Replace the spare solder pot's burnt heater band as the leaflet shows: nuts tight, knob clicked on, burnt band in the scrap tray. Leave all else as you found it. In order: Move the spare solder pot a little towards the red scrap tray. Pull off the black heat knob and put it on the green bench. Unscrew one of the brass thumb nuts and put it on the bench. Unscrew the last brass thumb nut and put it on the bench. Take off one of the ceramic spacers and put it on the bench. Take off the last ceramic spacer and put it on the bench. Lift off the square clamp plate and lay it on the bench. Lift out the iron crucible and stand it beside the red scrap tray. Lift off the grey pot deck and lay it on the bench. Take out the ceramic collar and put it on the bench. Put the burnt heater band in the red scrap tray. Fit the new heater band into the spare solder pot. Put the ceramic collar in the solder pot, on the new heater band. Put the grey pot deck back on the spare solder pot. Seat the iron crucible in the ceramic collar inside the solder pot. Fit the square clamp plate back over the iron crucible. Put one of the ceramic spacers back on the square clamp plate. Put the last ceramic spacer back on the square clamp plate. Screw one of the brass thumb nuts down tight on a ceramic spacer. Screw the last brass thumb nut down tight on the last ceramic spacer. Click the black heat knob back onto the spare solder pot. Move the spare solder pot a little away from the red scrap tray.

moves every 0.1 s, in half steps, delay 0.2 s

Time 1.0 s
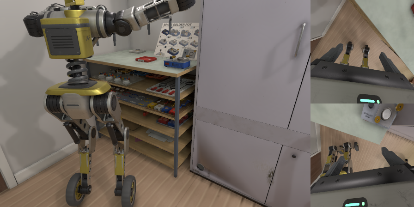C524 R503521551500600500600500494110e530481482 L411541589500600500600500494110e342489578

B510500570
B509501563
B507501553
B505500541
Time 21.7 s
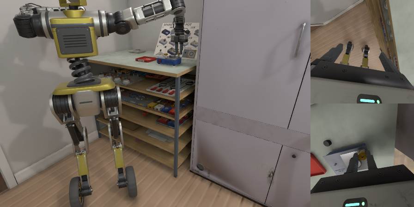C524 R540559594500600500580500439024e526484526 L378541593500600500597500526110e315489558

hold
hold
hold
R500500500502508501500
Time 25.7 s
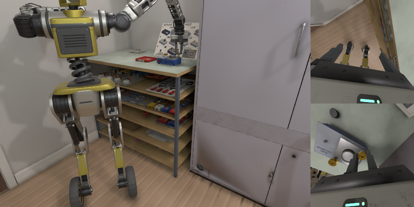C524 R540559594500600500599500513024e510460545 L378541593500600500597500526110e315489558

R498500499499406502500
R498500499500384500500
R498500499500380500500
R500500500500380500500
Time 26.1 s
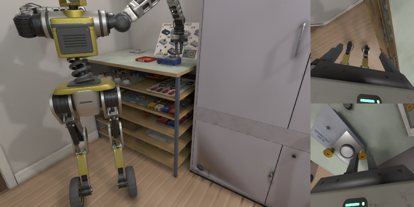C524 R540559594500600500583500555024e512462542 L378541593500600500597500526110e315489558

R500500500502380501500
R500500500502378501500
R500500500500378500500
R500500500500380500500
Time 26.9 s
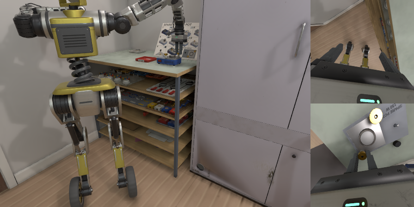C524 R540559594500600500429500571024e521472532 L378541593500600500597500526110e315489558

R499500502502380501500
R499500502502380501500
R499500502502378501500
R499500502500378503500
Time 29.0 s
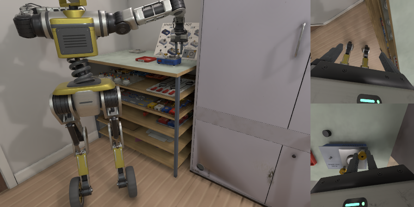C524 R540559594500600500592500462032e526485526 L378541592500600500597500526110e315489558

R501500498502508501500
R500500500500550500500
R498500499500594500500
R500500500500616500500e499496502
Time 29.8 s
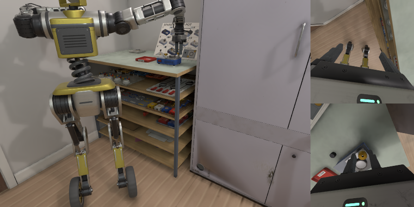C524 R540559594500600500538500408036e526483526 L378541593500600500597500526110e315489558

R500500500500622500500
R500500500500620500500
R500500500500620500500
R500500500500622500500
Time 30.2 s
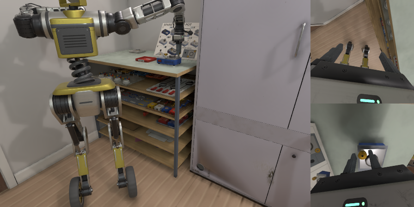C524 R540559594500600500452500412036e525480528 L378541593500600500597500526110e315489558

R500500500500620500500e496490505
R500500500500620500500
R501500498499622502500
R500500500497622500500
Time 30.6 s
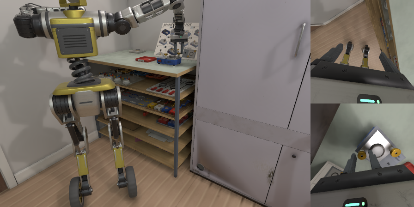C524 R540559594500600500402500481036e524477529 L378541593500600500597500526110e315489558

R500500500498620499500
R500500500498620499500
R500498500500620500500
R500500500500620500500
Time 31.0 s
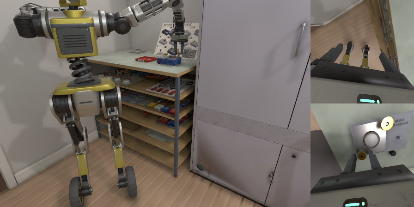C524 R540559594500600500423500564036e522474531 L378541593500600500597500526110e315489558

R500500500500622500500
R500500500500622500500
R500500500500620500500
R498500499499620502500
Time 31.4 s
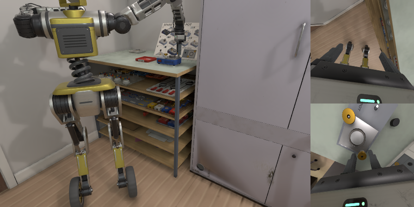C524 R540559594500600500490500599036e519469535 L378541593500600500597500526110e315489558

R500500500497620500500
R500500500498620499500
R500500500500612500500e477482525
R501500498500572500500
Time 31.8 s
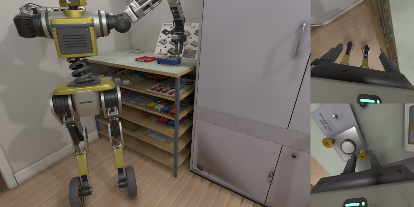C524 R540559594500600500578500563036e514463540 L378541593500600500597500526110e315489558

R501500498500528500500
R500500500
hold
R500500500500498500464
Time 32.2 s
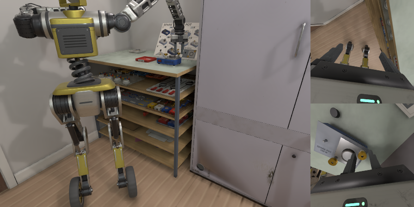C524 R540559594500600500599500513036e510461544 L378541593500600500597500526110e315489558

R500500500
hold
hold
R500500500500492500500
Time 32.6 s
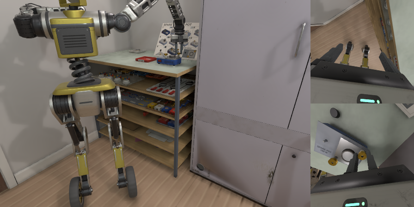C524 R540559594500600500599500513025e511461544 L378541593500600500597500526110e315489558

R500500500500450500500
R500500500500406500500
R500500500500384500500
R499500502502380501500
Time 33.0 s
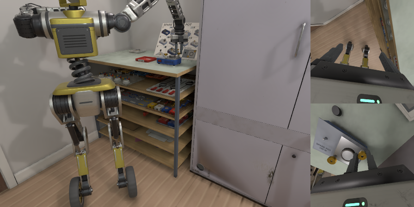C524 R540559594500600500596500528024e512461543 L378541593500600500597500526110e315489558

R499500502502380501500
R499500502502380501500
R499500502502378501500
R499500502502378501500
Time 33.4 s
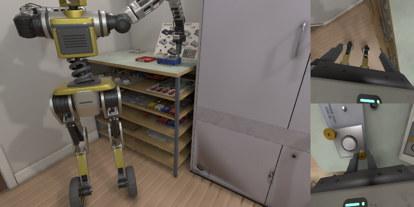C524 R540559594500600500541500591024e517466537 L378541593500600500597500526110e315489558

R499500502502380501500
R499500502502380501500
R499500502502380501500
R499500502502378501500
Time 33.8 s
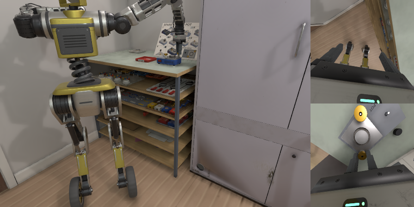C524 R540559594500600499456500590024e520471533 L378541593500600500597500526110e315489558

R499500502502378501500
R499500502502380501500
R499500502502380501500
R499500502500378503500
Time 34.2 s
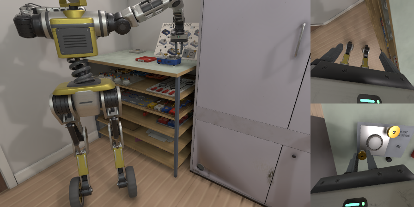C524 R540559594501600499402501522024e523475530 L378541593500600500597500526110e315489558

R499500502500378503500
R499498502500380503500
R499498502502380501500
R499498502502378501500
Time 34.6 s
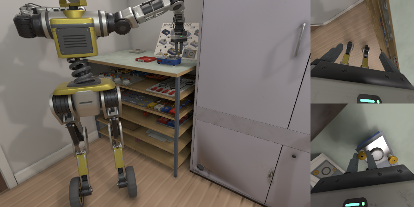C524 R540559594501600500421500438024e524479528 L378541592500600500597500526110e315489558

R499498502500378503500
R499498502500380503500
R499498502502380501500e507518495
R499498502502378501500
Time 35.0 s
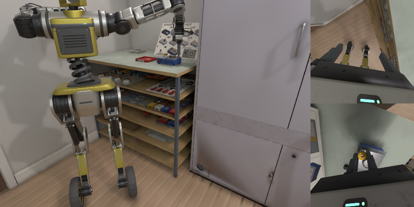C524 R540559594500600500498500400024e525482527 L378541593500600500597500526110e315489558

R499498502502378501500
R499498502502388501500
R499498502502428501500
hold
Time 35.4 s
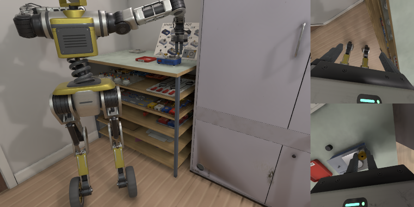C524 R540559594500600499576500435024e526485526 L379541593500600500597500526110e315489558

hold
hold
R499498502502500501512
hold
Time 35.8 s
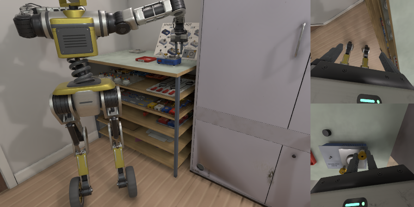C524 R540559594500600499593500462024e527485526 L378541593500600500597500526110e315489558

hold
hold
R500502500500528500500
R500502500500574500500
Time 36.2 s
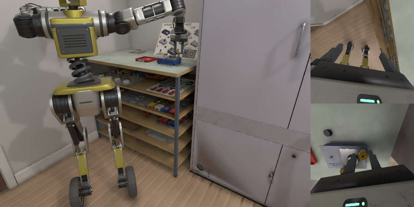C524 R540558594500600500593500463036e527485526 L378541593500600500597500526110e315489558

R500500500500608500500
R501500498500620500500
R500500500500620500500
R498500499499620502500e499496502
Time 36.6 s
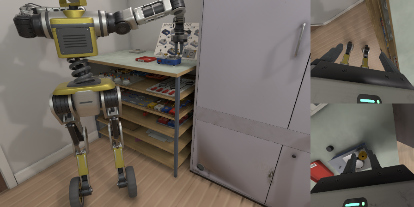C524 R540559594500600500558500418036e526484526 L378541593500600500597500526110e315489558

R500500500499620502500
R500500500500622500500
R500500500498622499500
R500500500500622500500
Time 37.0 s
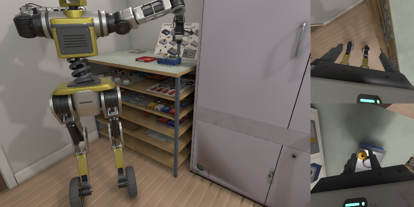C524 R540559594500600500474500403036e526482527 L378541593500600500597500526110e315489558

R500500500500620500500
R500500500500620500500
R500500500499620502500
R500500500500622500500
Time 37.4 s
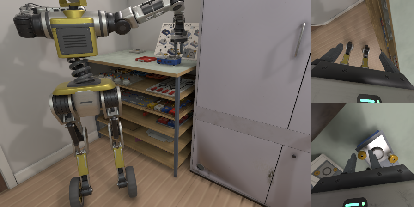C524 R540559594500600500409500459036e524479528 L378541593500600500597500526110e315489558

R500500500498622499500
R500500500498620499500e493486509
R500500500500620500500
R500498500500622500500
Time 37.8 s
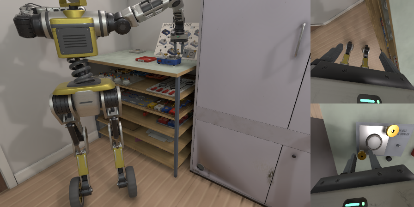C524 R540559594500600500411500545036e523475530 L378541593500600500597500526110e315489558

R500498500500622500500
R500500500500620500500
R500502500499620502500
R500500500499622502500
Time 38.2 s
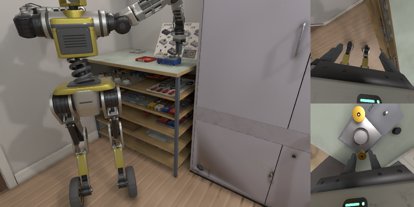C524 R540558594500600500479500598036e520471533 L378541593500600500597500526110e315489558

R500500500498622499500
R498500499498620499500
R500500500500620500500
R501500498500620500500e478480524
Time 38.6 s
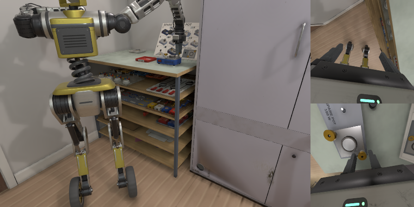C524 R540559594500600500553500585036e516466538 L378541593500600500597500526110e315489558

R501500498500594500500
R500500500500548500500
hold
hold
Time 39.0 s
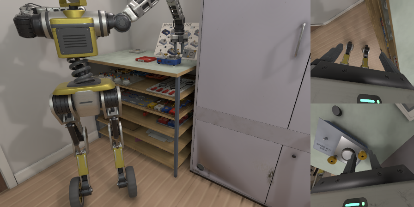C524 R540559594500600500599500515036e512461543 L378541593500600500597500526110e315489558

hold
R500500500499498502464
hold
R500500500500500500500
hold
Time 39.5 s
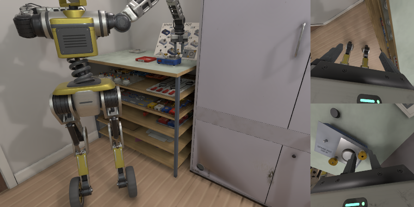C524 R540559594500600500599500514035e511461543 L378541593500600500597500526110e315489558

R500500500500474500500
R500500500500426500500
R500500500502392501500
R500500500502382501500
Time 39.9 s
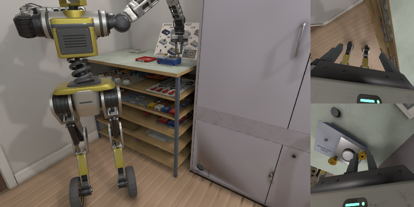C524 R540559594500600500599500515024e512462543 L378541593500600500597500526110e315489558

R500500500502380501500
R500500500502378501500
R500500500502378501500
R500500500503380500500
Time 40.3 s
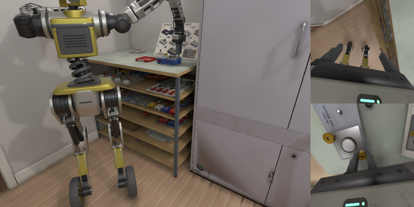C524 R540559594500600500551500586024e517466537 L378541593500600500597500526110e315489558

R499500502503380500500
R499500502503380500500
R499500502502378501500
R499500502502378501500
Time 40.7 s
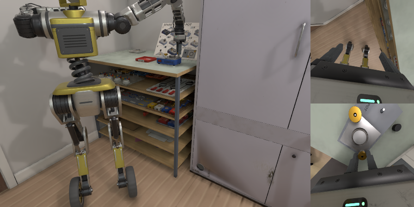C524 R540559594500600500476500597024e520471533 L378541593500600500597500526110e315489558

R499500502502380501500
R499500502502380501500
R499500502502378501500
R499500502502378501500
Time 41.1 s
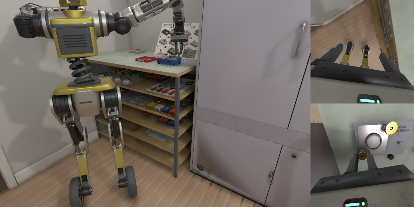C524 R540559594500600499406501533024e523475530 L378541593500600500597500526110e315489558

R499498502502380501500
R499498502500380503500
R499498502500378503500
R499498502500378503500
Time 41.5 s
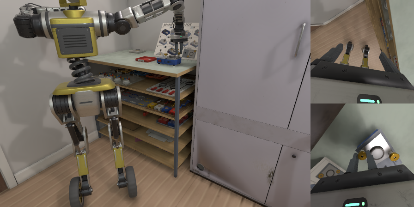C524 R540559594501600500415501448024e524479528 L379541593500600500597500526110e315489558

R499498502502378501500
R499498502502380501500
R499498502500380500500e507518495
R499498502500378500500
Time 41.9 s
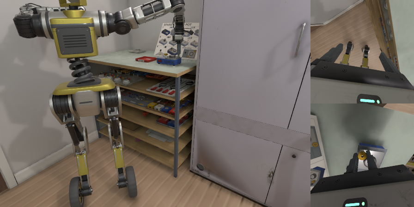C524 R540559594500600500487500401024e525481527 L379541593500600500597500526110e315489558

R499498502502378501500
R499498502502380501500
R499498502500406500500
R499498502500452500500
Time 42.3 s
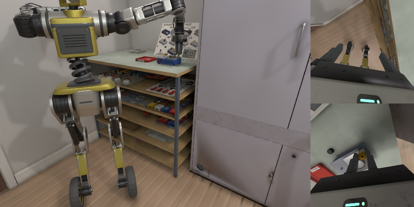C524 R540559594500600500569500427024e526484526 L379541593500600500597500526110e315489558

hold
hold
R499498502502500501512
hold
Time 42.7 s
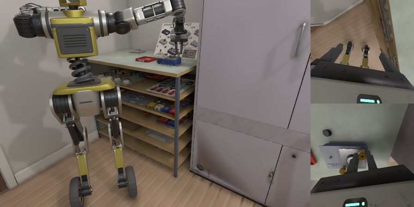C524 R540558594500600500593500463024e527485526 L379541593500600500597500526110e315489558

hold
hold
R501502498498508499500
R501502498498546499500
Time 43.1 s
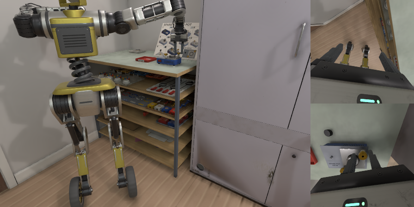C524 R540558594500600501593500463036e527485526 L378541593500600500597500526110e315489558

R500500500500588500500
R500500500500608500500
R498500499499612502500
R500500500500612500500e499496502
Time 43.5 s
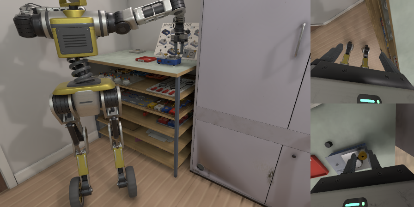C524 R540558594500600500569500428036e526484526 L378541593500600500597500526110e315489558

R500500500500612500500
R500500500500612500500
R500500500500614500500
R500500500500612500500
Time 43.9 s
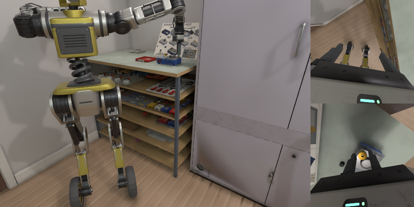C524 R540558594500600500505500400036e526483526 L378541593500600500597500526110e315489558

R500500500500612500500
R500500500500612500500
R500500500500612500500
R500500500500612500500
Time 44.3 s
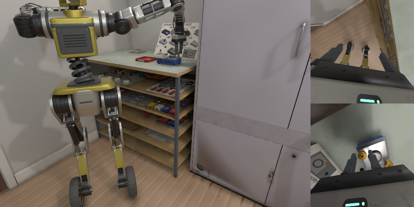C524 R540558594500600500423500437036e525480528 L378541593500600500597500526110e315489558

R500500500500612500500
R500500500499612502500e495490506
R500498500499612502500
R500500500498612499500
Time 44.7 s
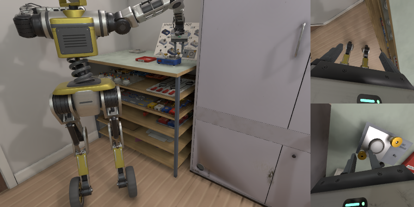C524 R540559594500600500400500503036e523476529 L378541593500600500597500526110e315489558

R500500500498612499500
R500500500500612500500
R500500500500606500500
R498500499500568500500
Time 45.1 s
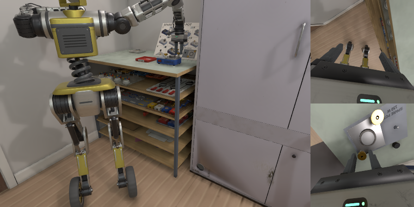C524 R540558594500600500442500582036e522473531 L378541593500600500597500526110e315489558

hold
hold
hold
R500500500500500500464
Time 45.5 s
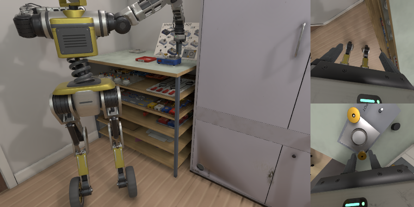C524 R540558594500600500479500598036e520470533 L378541593500600500597500526110e315489558

hold
hold
hold
R500500500500474500500
R500500500500432500500
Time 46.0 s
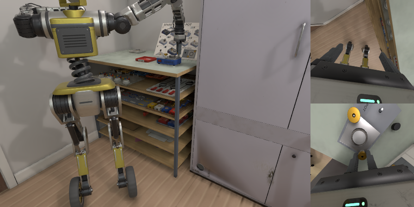C524 R540558594500600500479500598024e520470533 L378541593500600500597500526110e315489558

R500500500500400500500
R500500500500390500500
R500500503500388500500
R500500503500388500500
